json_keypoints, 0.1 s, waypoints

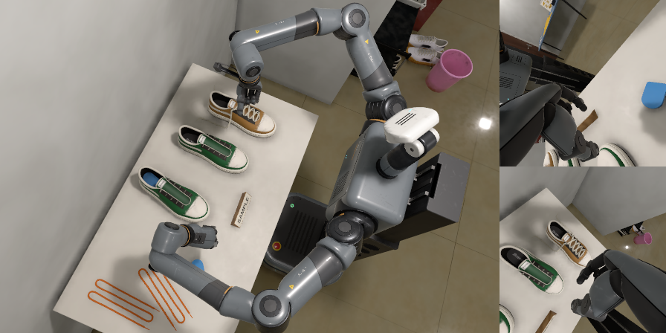R 509 -72 334, -13 57 -81, -5 -82 -56, 15, tips 16 24 124, 25 68 125, 6 43 75, -13 40 66. L 467 326 172, 17 -38 -91, 98 18 11, 39, tips 17 -8 124, 27 -84 125, 6 -44 75, -13 -40 66. Base. Camera 371 526 1452, 3 -35 -93, -92 -38 11
{"right": {"points": [524.8, -140.4, 432.0, 509.6, -58.1, 344.3, 507.8, -86.8, 324.6], "thumb": [16.4, 24.4, 123.8], "index": [25.4, 68.3, 125.1], "middle": [5.6, 43.4, 74.7], "ring": [-13.1, 40.1, 66.3]}, "left": {"points": [446.6, 371.6, 281.4, 496.0, 331.8, 175.4, 438.3, 321.1, 169.0], "thumb": [16.7, -8.2, 123.8], "index": [26.9, -83.5, 125.3], "middle": [5.6, -43.9, 74.9], "ring": [-13.1, -40.3, 66.4]}, "base": [0.0, 0.0, 0.000]}

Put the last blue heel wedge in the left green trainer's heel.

{"right": {"points": [526.7, -138.9, 432.0, 510.8, -56.7, 344.2, 508.9, -85.9, 324.3], "thumb": [16.4, 24.2, 123.8], "index": [25.1, 68.6, 125.1], "middle": [5.6, 44.0, 74.0], "ring": [-13.4, 40.8, 65.6]}, "left": {"points": [439.9, 407.5, 284.1, 481.4, 397.0, 168.1, 430.2, 366.9, 167.7], "thumb": [16.8, -7.9, 123.8], "index": [27.0, -82.9, 125.3], "middle": [5.6, -44.0, 75.0], "ring": [-13.2, -40.3, 66.5]}}
